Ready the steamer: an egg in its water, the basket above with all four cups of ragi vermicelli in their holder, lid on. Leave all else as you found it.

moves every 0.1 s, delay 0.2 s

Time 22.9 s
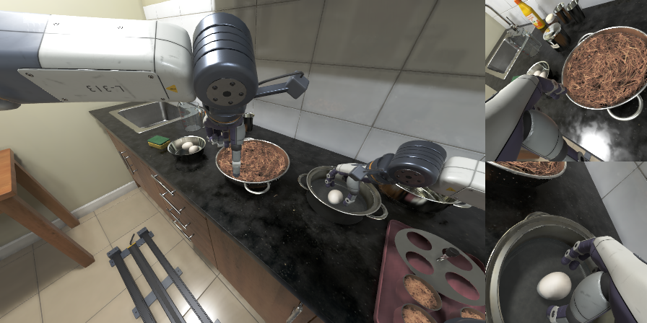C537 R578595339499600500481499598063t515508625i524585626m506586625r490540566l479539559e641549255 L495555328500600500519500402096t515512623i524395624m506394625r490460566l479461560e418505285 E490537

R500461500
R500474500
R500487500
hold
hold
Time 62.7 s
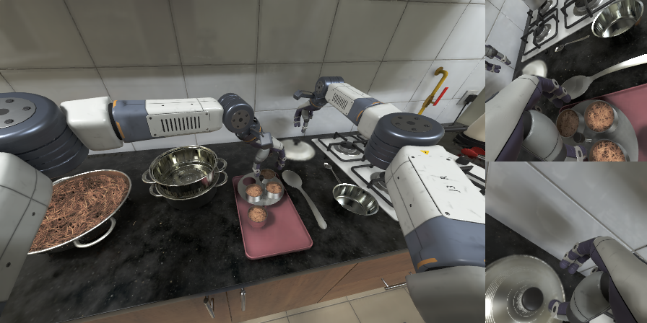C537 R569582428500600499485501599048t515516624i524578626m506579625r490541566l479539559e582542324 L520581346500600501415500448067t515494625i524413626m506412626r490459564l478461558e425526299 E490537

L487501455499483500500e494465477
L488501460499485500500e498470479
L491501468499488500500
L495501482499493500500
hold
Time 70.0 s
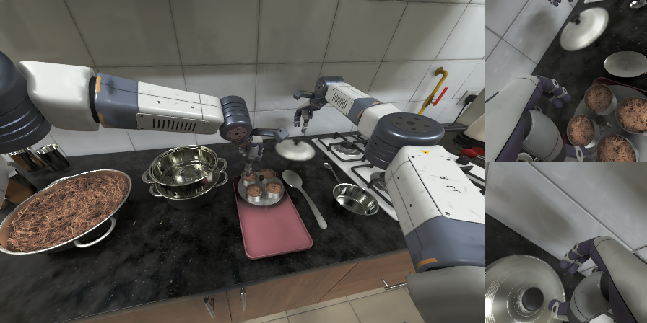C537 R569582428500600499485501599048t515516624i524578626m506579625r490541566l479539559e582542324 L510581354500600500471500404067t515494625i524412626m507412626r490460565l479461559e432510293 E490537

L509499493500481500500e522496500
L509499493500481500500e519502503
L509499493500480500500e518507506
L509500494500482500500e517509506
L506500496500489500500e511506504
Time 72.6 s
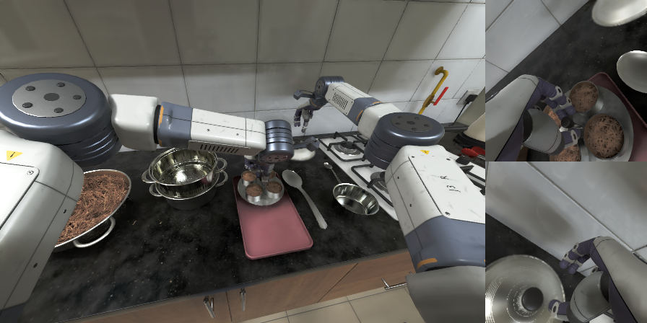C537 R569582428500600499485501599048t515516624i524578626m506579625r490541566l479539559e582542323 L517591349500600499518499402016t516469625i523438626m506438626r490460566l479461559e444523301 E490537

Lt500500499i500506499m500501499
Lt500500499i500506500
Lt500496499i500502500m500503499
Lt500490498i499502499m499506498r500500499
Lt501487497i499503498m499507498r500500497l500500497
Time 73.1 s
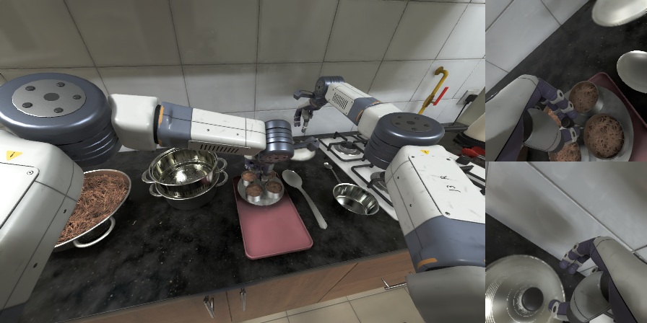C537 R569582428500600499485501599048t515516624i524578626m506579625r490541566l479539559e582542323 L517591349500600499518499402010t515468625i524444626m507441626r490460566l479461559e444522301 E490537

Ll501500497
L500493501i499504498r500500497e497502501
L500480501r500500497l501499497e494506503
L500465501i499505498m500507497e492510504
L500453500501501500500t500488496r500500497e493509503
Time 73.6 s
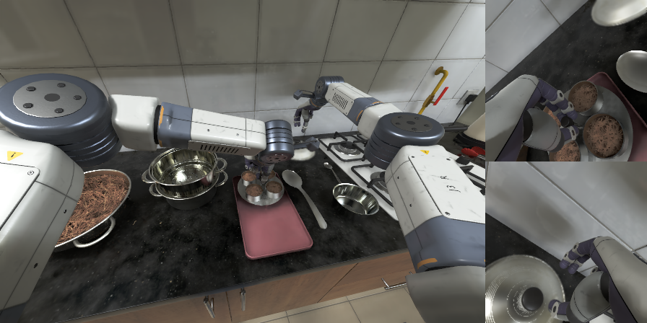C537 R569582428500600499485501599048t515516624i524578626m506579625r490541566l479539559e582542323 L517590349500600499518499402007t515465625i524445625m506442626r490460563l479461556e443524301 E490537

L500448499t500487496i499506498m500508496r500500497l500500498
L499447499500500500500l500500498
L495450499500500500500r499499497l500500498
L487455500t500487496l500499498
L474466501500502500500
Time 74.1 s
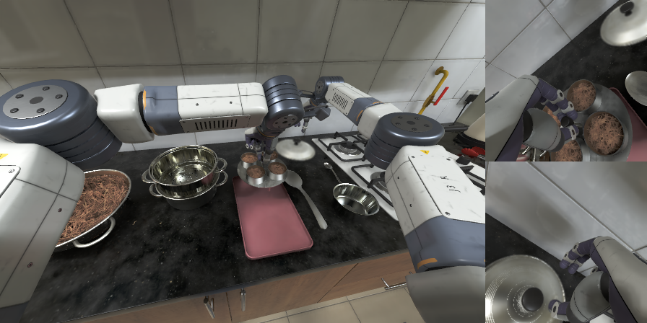C537 R569582428500600499485501599048t515516624i524578626m506579625r490541566l479539559e582542323 L517566349500600499518500402006t516465625i524445625m506442626r491460558l479460553e441521300 E490537

L460479501500503500500
L451492501500503500500r500498499l500499499e454499491
L449497501500503500500e452502489
L450499501500503500500e453505488
L450499501500503500500e454508486
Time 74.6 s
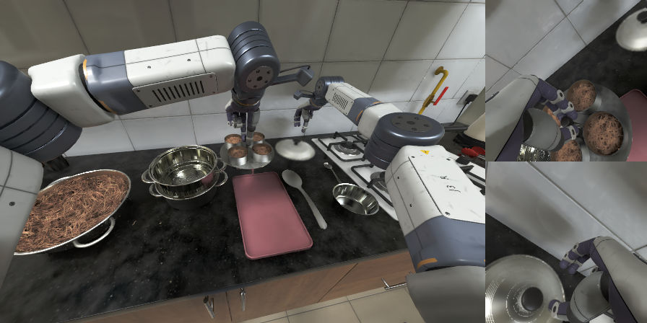C537 R569582428500600499485501599048t515516624i524578626m506579625r490541566l479539559e582542323 L502555349500600500515500401006t515465625i524445625m506442626r490459557l479459551e428519296 E490537

L451499501500503500500e457509484
L450498501500503500500e459509482
L450498501500503500500e460510480
L451498501500503500500e463510479
L456499501500503500500e469509480
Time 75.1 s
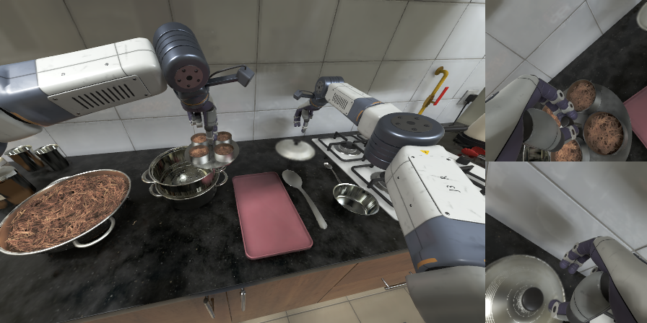C537 R569582428500600499485501599048t515516624i524578626m506579625r490541566l479539559e582542323 L477555350500600500509500400006t515465625i524445625m506442626r490457556l478458550e405523289 E490537

L465499501
L477499501500501501500
L490498500
hold
hold
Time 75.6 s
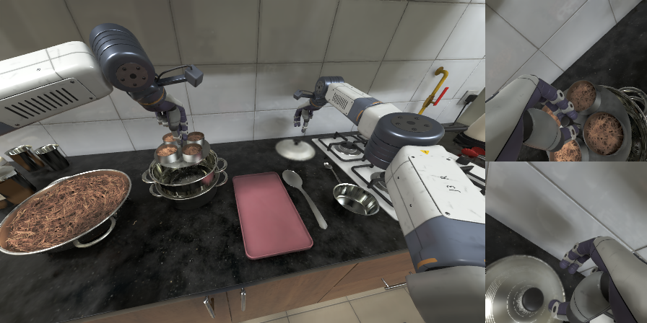C537 R569582428500600499485501599048t515516624i524578626m506579625r490541566l479539559e582542323 L456555350500600500505500400006t515465625i524445625m506442626r490457556l478458550e390527280 E490537

hold
R498504495 L500507498
R495509490 L500517497
R494514486e526496488 L501525497
R493517485501500500500e525497489 L501527499
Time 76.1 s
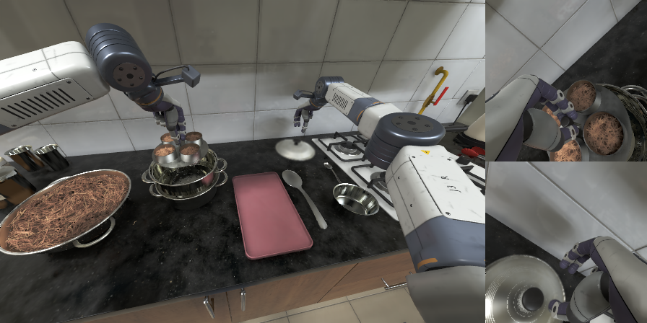C537 R568583426501600499485501599048t515516624i524578626m506579625r490541566l479539559e586542322 L456557350500600500505500400006t515465625i524445625m506442626r490457556l478458550e389529279 E490537

R495519488 L500529499
R497518493 L500529500
R498515497 L500525500
R499513499 L500520500
R500509499 L500514499
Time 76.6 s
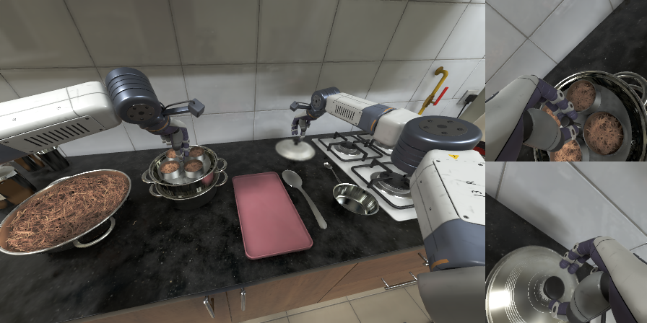C537 R566592421501600500485500599048t515516624i524578626m506579625r490541566l479539559e594543319 L456572349500600500505500400006t515465625i524445625m506442626r490457556l478458550e387536280 E490537

R500506499 L500509499
R500503499 L500504499
hold
L501499500
hold
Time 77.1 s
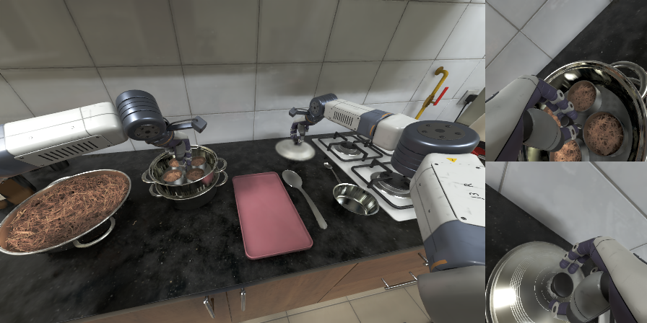C537 R565595421501600500485500599048t515516624i524578626m506579625r490541566l479539559e594544319 L456578349500600500505500400006t515465625i524445625m506442626r490457556l478458550e386538280 E490537

hold
hold
R500500500t500505500i500494500m500495500 L500501499t499494498i499503499m500504498
Lt500501500i500501500m500501500
Rm500495500 Lt500502500i500498500m500498500
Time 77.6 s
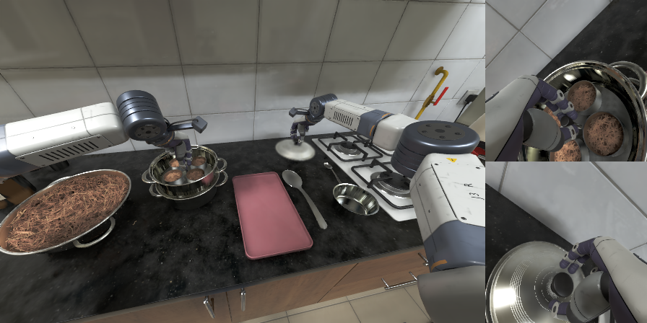C537 R565595421501600500485500599048t515516624i524578626m506579625r490541566l479539559e594544319 L456578349500600500505500400006t515465625i524445625m506442626r490457556l478458550e387538280 E490537

Rt500504500i500494500m500495500 L500500500t500504500i500495500m500496500
Rt500504500i500494500m500495500 Lt500510500i501487500m500489499r500501502l500501501
Ri500494500m500495500 Lt500508500i500488500r500503503l500502505
Rt500504500i500494500m500495500 Lt500505500i500492500m500494499r500502506l500501504
Rt500502499i499498499m500499499 Li499498500m500499500r500501504l501502504
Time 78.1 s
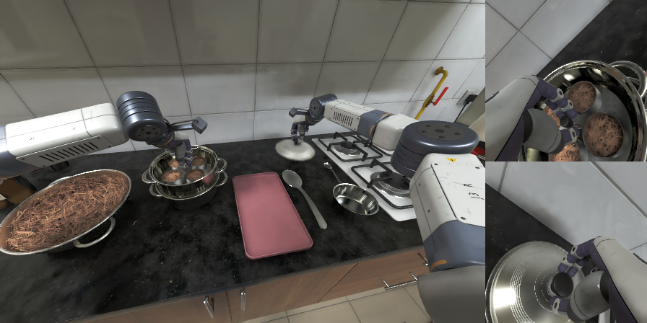C537 R565595421500600500485500599033t515522624i524569626m506571625r490541566l479539559e594544319 L456578349500600500505500400020t515471625i524437625m506435626r490458557l478459551e386538280 E490537

Rt500508498i499496498m500497498r500500499l500500499 Lm500501500r500500503l501501504
Rt501514497i499494498m500495498r500500497l501500497 Lr500500502l501501504
R500493500t501515497 L500494500r500500502
R500480500m500494498r500500497 L500484500r500500502e500489497
R495466497i499492498m500493498r499500497l501500497 L499474499r500500502l500500501
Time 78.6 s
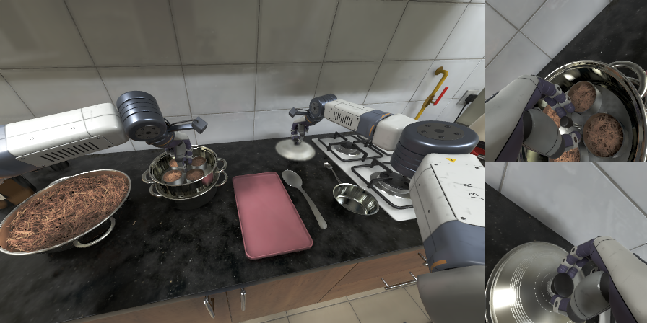C537 R565596421501600500485500599030t515523624i524567625m506569625r491541565l479539559e594544319 L456578349500600500505500400027t515474625i524433625m506432625r490460562l479461557e386538280 E490537

R487457491500499500500 L497468498r500500502
R477458485500497500500r500500497e501477494 L490469495r500500502l500500501
R469463481500496500500r500501497l500500498e502477492 L480475492500498499500
R466469478500496500500e502480493 L471485488500497499500
R464470477500496500500e500482494 L467493486500497500500
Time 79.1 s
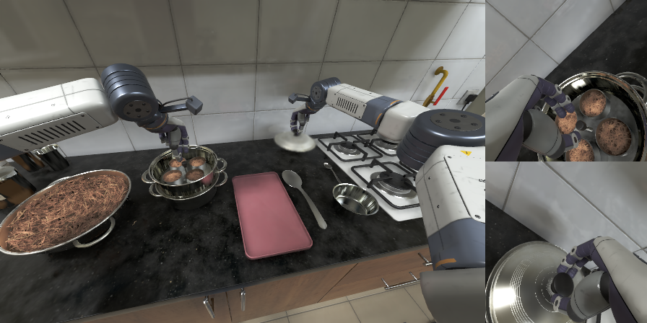C537 R559579417500600500483500598029t515524624i524567625m506569625r490540560l479539554e594535317 L453565348500600500505500400027t515474625i524433625m506432625r490460566l478461559e385532277 E490537

R464471477500496500500r500501498l500501498e498483495 L466497485500497500500
R463472477500496500500e496484496 L466498486500496500500
R462474476500496500500e494484497 L466499486500496500500
R461477475499496500500r499501499l500501499e492485497 L466500486500496500500
R460482474499495500500e491486498 L466500485500497500500
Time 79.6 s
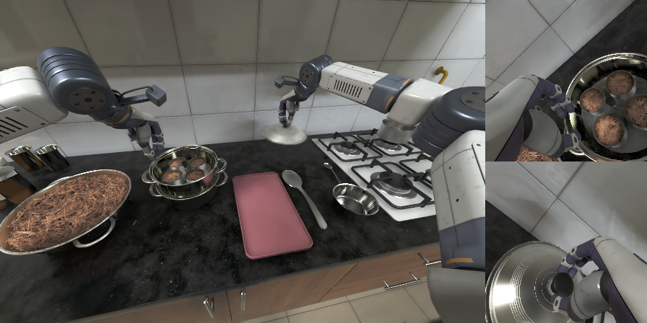C537 R541564405501600501476500597029t515524624i524567625m506569625r490542557l479540552e593526314 L437562341500600500512500401027t515474625i524433625m506432625r490460566l478461560e375534264 E490537

R458487473500495500500e491488499 L465500485500496500500
R457492473500495501500e490490500 L466500486500496500500
R457497473500495501500e489491501 L466500486500496500500
R457499473499495500500e486491502 L466499486500497501500
R457500472499495500500e484492503 L466499486500497501500
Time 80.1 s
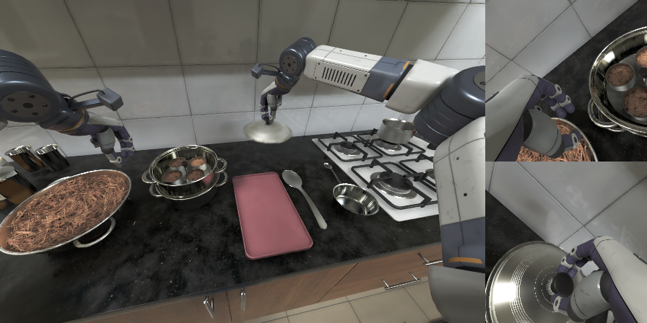C537 R522557393500600500469500595029t515524624i524567625m506569625r490542556l478541551e590521314 L421561335501600501518501402027t515474625i524433625m506432625r490460566l478461560e369538253 E490537

R456499472500495500500e482492503 L466500485500496500500
R457499473500495500500e481492503 L465500485500496500500
R457499473500495500500e479492503 L466499486500496500500
R457499472500495501500e477492503 L468499487500497500500
R456499472500495501500e476492502 L472500488499497500500
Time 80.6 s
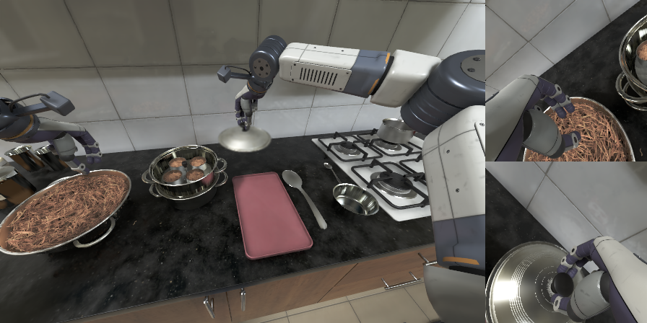C537 R498557378500600500460500592029t515524624i524567625m506569625r490542556l478541551e579516315 L402561326500600501524501403027t515474625i524433625m506432625r490460566l478461560e363543236 E490537

R456500472500495500500e473492502 L476500490
R457500473500495500500e472493502 L484500493500499500500
R458500473499495500500e471493501
R457499473499495501500e469493500
R458499473500495501500
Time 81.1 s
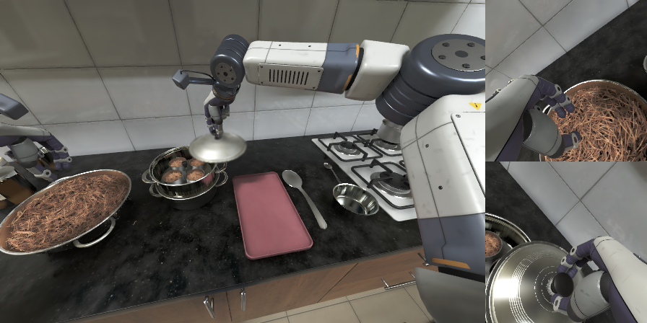C537 R476557363500600500452500588029t515524624i524567625m506569625r490542556l478541551e566512316 L390561321500600500528500404027t515474625i524433625m506432625r490460566l478461560e362546229 E490537

R462499476500496500500 L500500500
R469499480500497500500
R480500487500498500500
R491500494
hold
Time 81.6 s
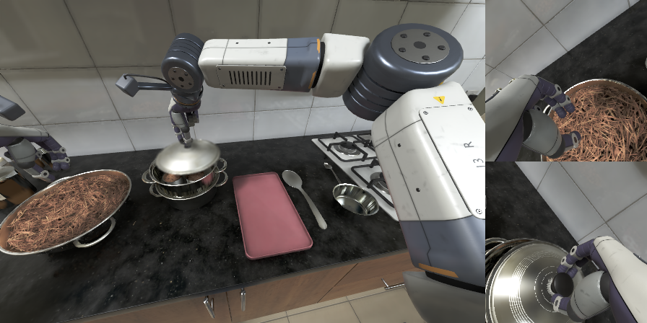C537 R457557351500600500446500584029t515524624i524567625m506569625r490542556l478541551e553510315 L390561321500600500528500404027t515474625i524433625m506432625r490460566l478461560e362546229 E490537

hold
hold
R500505500
R499511500501500500500
R500514500
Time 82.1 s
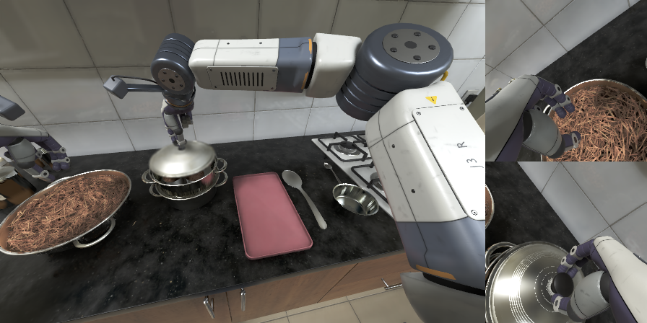C537 R456557350500600500445500584029t515524624i524567625m506569625r490542556l478541551e552510315 L390561321500600500528500404027t515474625i524433625m506432625r490460566l478461560e362546229 E490537

R500513500t502514497l500501500
R500510500e499501500
R500507500
R500503499
hold
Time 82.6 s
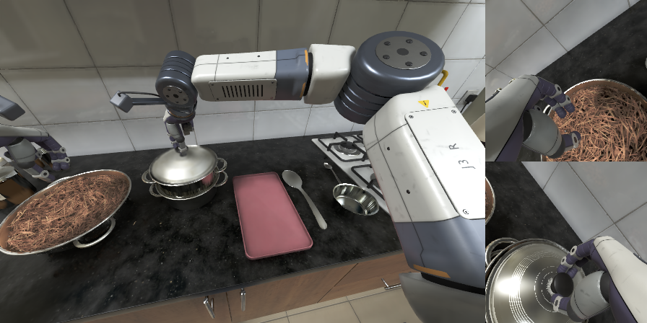C537 R456564350500600501445499584029t516524624i524567625m506569625r490543556l478542551e552512316 L390561321500600500528500404027t515474625i524433625m506432625r490460566l478461560e362546229 E490537

hold
Rt501507499i499496499m500497499
Rt500499500i500499500m500499500
R500499500t500498500i500502500m500502500
Rt500496500i500504500m500504500
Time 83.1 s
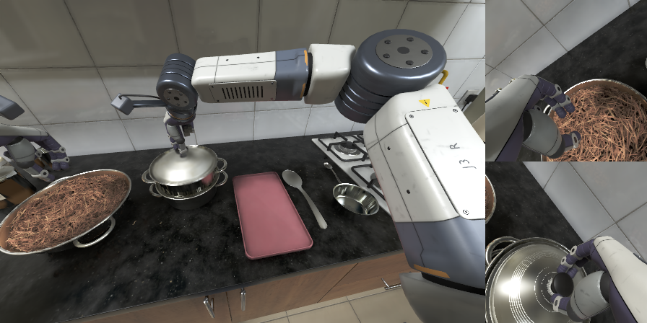C537 R456564350500600501445499584030t516524624i524567625m506569625r489543556l478542551e552512316 L390561321500600501528500404027t515474625i524433625m506432625r490460566l478461560e362546229 E490537

R500499500t500490500i500513500m500511500r500499502l500499501
R500496500t499487500i500515500m500512500r500499504l500500503
R500483500t499492500i500511500l501499503
R502469499i499504500m500504500r500499506l501498506
R512462492
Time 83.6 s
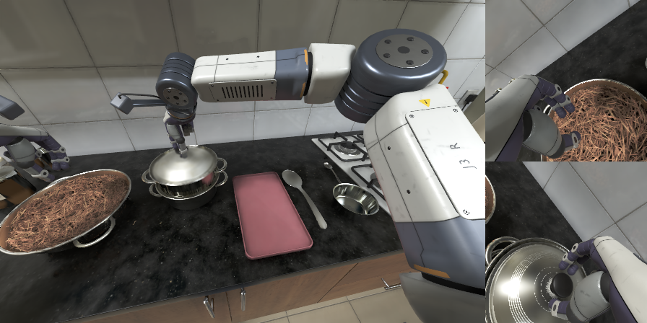C537 R456563350500600501445499584049t516514624i524578626m506578625r490542558l478541552e552512316 L390561321500600500528500404027t515474625i524433625m506432625r490460566l478461560e362546229 E490537

R523464483r500499505l500500503e522481488
R534471476l500500502e534482487
R540480473499500499500e539486487
R537487475
R529491480r500500501l501500501
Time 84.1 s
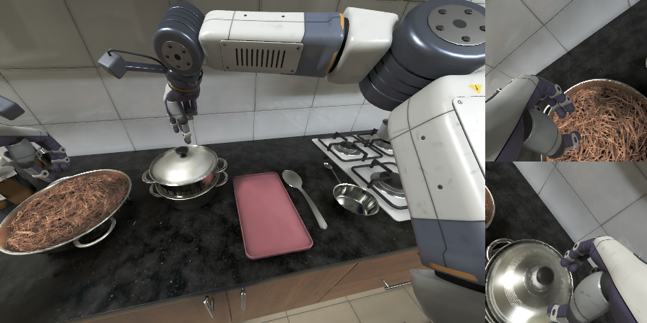C537 R466546343500600501446499584057t515511624i523582626m506582625r490540565l478540558e565504310 L390561321500600501528500404027t515474625i524433625m506432625r490460566l478461560e362546229 E490537

R516495489
hold
hold
R499501500
hold
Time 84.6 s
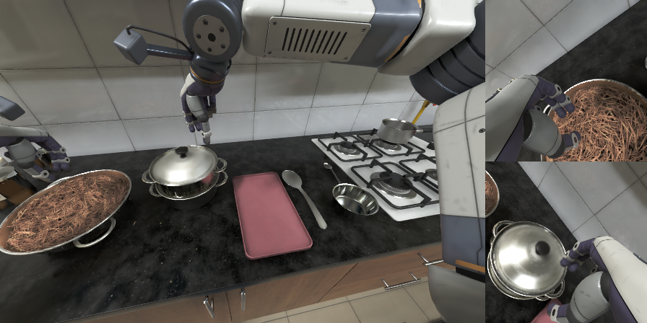C537 R476543336500600500446500584057t515511624i523582626m506582625r490540566l479539559e572503308 L390561321500600501528500404027t515474625i524433625m506432625r490460566l478461560e362546229 E490537

hold
hold
hold
hold
hold
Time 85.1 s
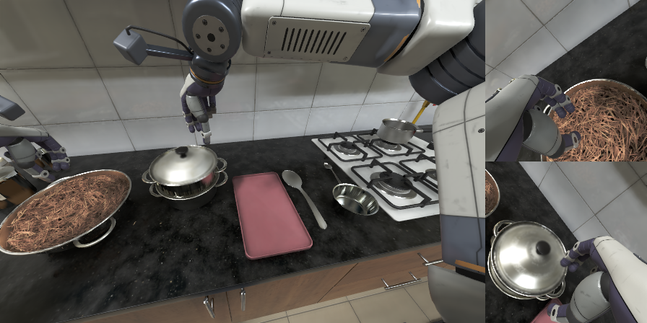C537 R476543336501600500445500584057t515511624i523582626m506582625r490540566l479539559e572503308 L390561321500600501528500404027t515474625i524433625m506432625r490460566l478461560e362546229 E490537

hold
hold
hold
hold
hold
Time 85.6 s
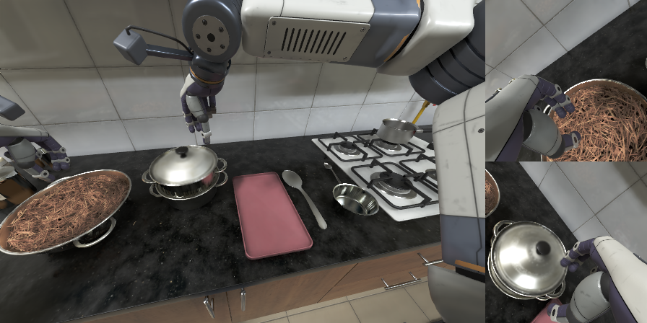C537 R476543336501600500445500584057t515511624i523582626m506582625r490540566l479539559e572503308 L390561321500600501528500404027t515474625i524433625m506432625r490460566l478461560e362546229 E490537

done
